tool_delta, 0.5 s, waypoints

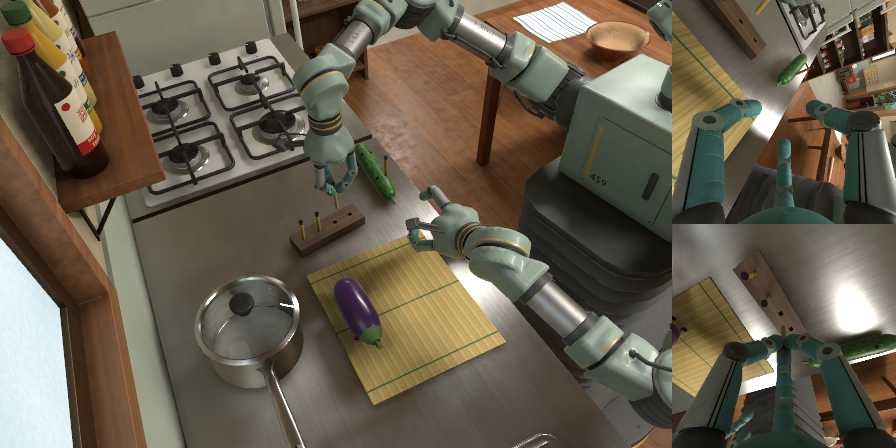R -71 738 784, 0 100 0, 49 0 87, 3, tips 0 -10 147, 8 5 147, -8 4 147. L 108 747 697, -32 47 82, -17 -88 44, 58, tips 0 37 147, 32 -19 147, -32 -18 147. Base. Camera 1770, -7 73 68, 100 9 0

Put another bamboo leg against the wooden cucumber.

R478606486500500577497t500504498i495497497m504497498 L500501501500500500499t500500499i500500500m500500500 B500500500
